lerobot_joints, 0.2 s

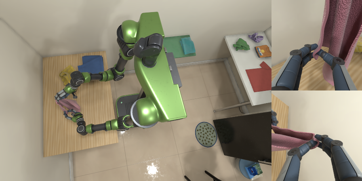R joints -16 9 122 6 -95 -8, 625 -25 468, 87 44 -24, 21 11 97, 0, tips 0 -7 145, 12 3 146, -12 4 147. L joints -1 8 75 73 -72 -1, 650 37 246, 81 -53 -25, -58 -79 -19, 0, tips 0 5 145, 12 -5 147, -12 -3 146. Torso joints 818. Base. Camera 204 294 1524, -14 -27 -95, -98 18 9
{"right_j1.pos": -16.1, "right_j2.pos": 9.0, "right_j3.pos": 122.0, "right_j4.pos": 6.3, "right_j5.pos": -95.3, "right_j6.pos": -8.3, "right_grip.pos": 0, "right_thumb_x.pos": 0.0, "right_thumb_y.pos": -7.1, "right_thumb_z.pos": 145.2, "right_index_x.pos": 11.5, "right_index_y.pos": 3.0, "right_index_z.pos": 146.5, "right_middle_x.pos": -11.5, "right_middle_y.pos": 4.4, "right_middle_z.pos": 147.3, "left_j1.pos": -1.2, "left_j2.pos": 8.4, "left_j3.pos": 74.7, "left_j4.pos": 73.2, "left_j5.pos": -72.3, "left_j6.pos": -1.1, "left_grip.pos": 0, "left_thumb_x.pos": 0.0, "left_thumb_y.pos": 5.0, "left_thumb_z.pos": 145.2, "left_index_x.pos": 11.5, "left_index_y.pos": -5.4, "left_index_z.pos": 147.2, "left_middle_x.pos": -11.5, "left_middle_y.pos": -3.4, "left_middle_z.pos": 146.4, "t1.pos": 817.6, "forward.pos": 0.0, "left.pos": 0.0, "turn_left.pos": 0.0}

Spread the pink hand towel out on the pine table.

{"right_j1.pos": -13.5, "right_j2.pos": 9.7, "right_j3.pos": 120.6, "right_j4.pos": 9.6, "right_j5.pos": -95.2, "right_j6.pos": -12.6, "right_grip.pos": 0, "right_thumb_x.pos": 0.0, "right_thumb_y.pos": 24.3, "right_thumb_z.pos": 124.4, "right_index_x.pos": 11.5, "right_index_y.pos": -20.8, "right_index_z.pos": 132.1, "right_middle_x.pos": -11.5, "right_middle_y.pos": -22.3, "right_middle_z.pos": 131.2, "left_j1.pos": 2.3, "left_j2.pos": 9.1, "left_j3.pos": 78.4, "left_j4.pos": 65.2, "left_j5.pos": -77.5, "left_j6.pos": -3.7, "left_grip.pos": 0, "left_thumb_x.pos": 0.0, "left_thumb_y.pos": -26.2, "left_thumb_z.pos": 123.5, "left_index_x.pos": 11.5, "left_index_y.pos": 21.6, "left_index_z.pos": 130.9, "left_middle_x.pos": -11.5, "left_middle_y.pos": 20.3, "left_middle_z.pos": 132.4, "t1.pos": 817.6, "forward.pos": 0.0, "left.pos": 0.1, "turn_left.pos": 0.0}
